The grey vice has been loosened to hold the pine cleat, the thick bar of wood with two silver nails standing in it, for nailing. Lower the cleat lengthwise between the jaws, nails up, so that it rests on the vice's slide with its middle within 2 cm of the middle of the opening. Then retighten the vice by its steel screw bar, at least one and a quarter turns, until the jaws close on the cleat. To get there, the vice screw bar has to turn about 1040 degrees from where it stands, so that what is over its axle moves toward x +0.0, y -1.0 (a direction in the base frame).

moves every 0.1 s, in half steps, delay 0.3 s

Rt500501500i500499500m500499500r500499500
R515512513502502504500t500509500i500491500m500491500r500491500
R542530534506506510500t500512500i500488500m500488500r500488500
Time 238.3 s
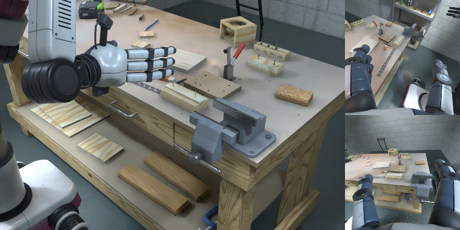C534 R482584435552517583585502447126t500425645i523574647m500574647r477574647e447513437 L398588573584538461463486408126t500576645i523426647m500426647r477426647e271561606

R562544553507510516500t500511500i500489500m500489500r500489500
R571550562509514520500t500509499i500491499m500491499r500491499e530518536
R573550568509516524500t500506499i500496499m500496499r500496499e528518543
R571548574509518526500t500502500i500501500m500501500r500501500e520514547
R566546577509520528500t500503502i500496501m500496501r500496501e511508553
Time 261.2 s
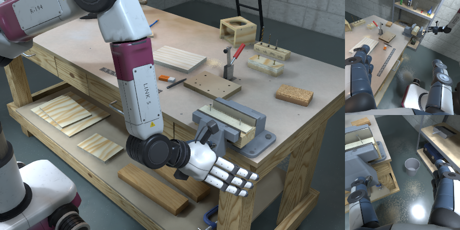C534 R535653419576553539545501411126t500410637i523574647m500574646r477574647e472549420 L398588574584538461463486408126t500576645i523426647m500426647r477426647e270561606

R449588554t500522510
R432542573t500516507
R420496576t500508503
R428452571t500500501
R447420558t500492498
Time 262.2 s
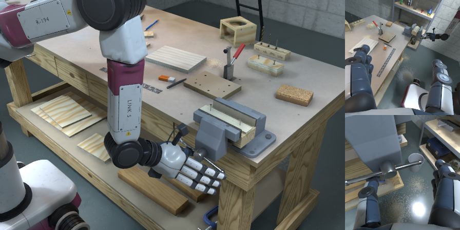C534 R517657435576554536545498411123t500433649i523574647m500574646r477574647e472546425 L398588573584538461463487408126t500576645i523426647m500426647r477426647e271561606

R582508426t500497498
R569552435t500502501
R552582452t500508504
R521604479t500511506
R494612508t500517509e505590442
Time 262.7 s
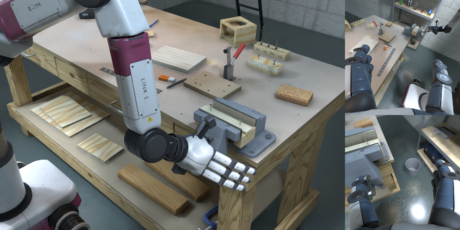C534 R534651422576553538545500411126t500412638i523574647m500574646r477574647e471546421 L398588574584538461463486408126t500576645i523426647m500426647r477426647e270561606

R464602540t500521511e500568458
R441576561t500521510
R426522573t500513506
R422476576t500505502
R437438567t500497499
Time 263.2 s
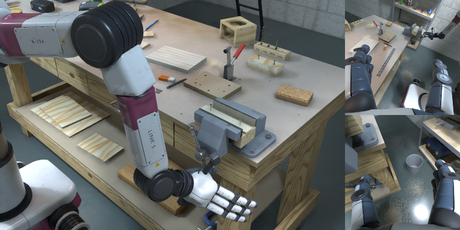C534 R531674425575553539544503410126t500429647i523574647m500574646r477574647e472565409 L399588573584538461463486408126t500576645i523426647m500426647r477426647e271562606

R458408550t500490497
R487388521t500484495
R516384495t500482493
R552404464t500483493e480430547
R575438444t500488494e493468530
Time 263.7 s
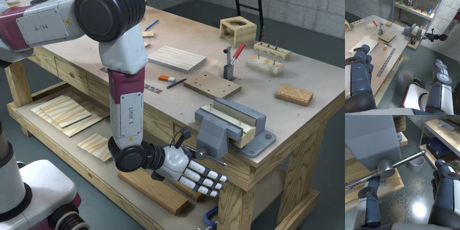C534 R517660437576554536544498410119t500437650i523574647m500574646r477574647e472549421 L398588573584538461463487408126t500576645i523426647m500426647r477426647e271562606

R581486430e506514496
R580524428
R561548443t500504502
R540558462t500509505
R521558477t500512507
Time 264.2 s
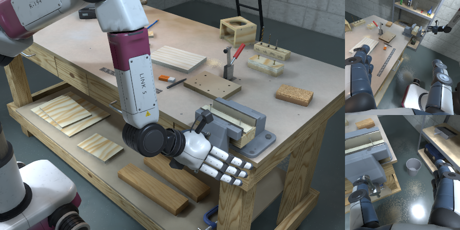C534 R533649424576553538545500411126t500413638i523574647m500574646r477574647e470544424 L398588574584538461463486408126t500576645i523426647m500426647r477426647e271562606

R512554491t500516509
R508548498t500519510
R504536500t500521510
R496524500t500515506
R492520500t500511504
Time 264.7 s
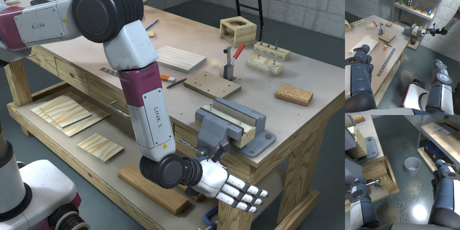C534 R539662419575553539545502411126t500419643i523574647m500574646r477574647e473557416 L398588573584538461463486408126t500576645i523426647m500426647r477426647e271562606

hold
Rt500505502
Rt500503501
Rt500501501
Rt500501500
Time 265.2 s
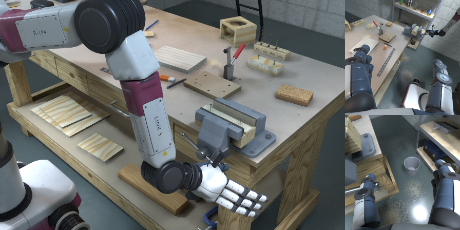C534 R539664420576553538543503410126t500430647i523574647m500574646r477574647e473559415 L398588574584538461463486408126t500576645i523426647m500426647r477426647e271561606

R494498490t500499500
R489476479t500499499
R474460463t500498499
R451458446t500497499
R439460437t500496498
R439454435
R445448441
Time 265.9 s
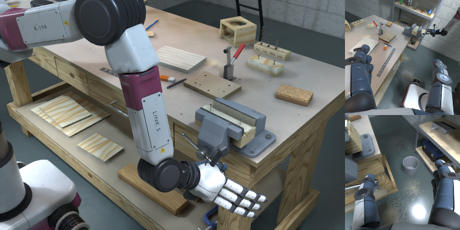C534 R535659415576553537544501410126t500428647i523574647m500574646r477574647e472554417 L398588573584538461463486408126t500576645i523426647m500426647r477426647e271561606

R452454452
R468468466t500499500
hold
R498496496
hold
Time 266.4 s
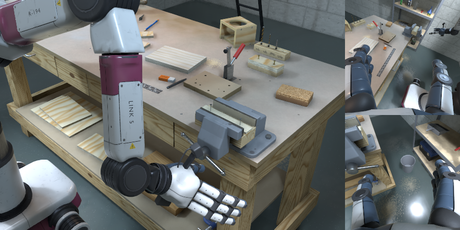C534 R521648400576553537544500410126t500425645i523574647m500574646r477574647e470548418 L398588573584538461463486408126t500576645i523426647m500426647r477426647e271561606

hold
hold
hold
hold
hold
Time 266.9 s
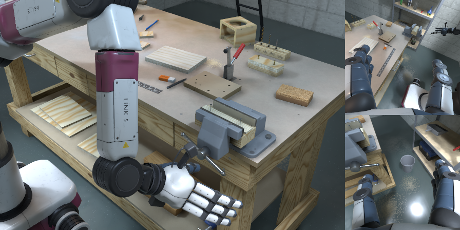C534 R520647399576553537544500410126t500424645i523574647m500574646r477574647e470548418 L398588573584538461463486408126t500576645i523426647m500426647r477426647e271561606

hold
hold
hold
hold
hold
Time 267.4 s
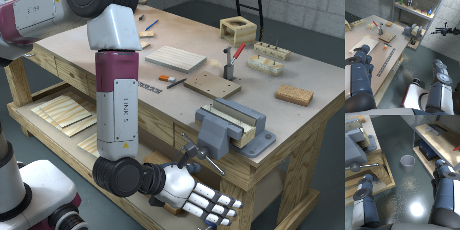C534 R520647399576553537544500410126t500424645i523574647m500574646r477574647e470548418 L398588573584538461463486408126t500576645i523426647m500426647r477426647e271561606

done
